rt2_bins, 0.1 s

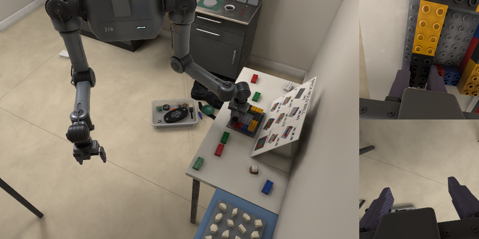R 469 -206 119, 0 0 -100, 0 -100 0, 94. L 236 511 46, 0 0 -100, 57 82 0, 30. Base. Camera 1117 143 1193, -62 5 -79, 9 100 -1

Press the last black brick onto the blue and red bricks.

0 128 128 128 128 128 128 0 128 128 128 128 128 128 146 128 128 128
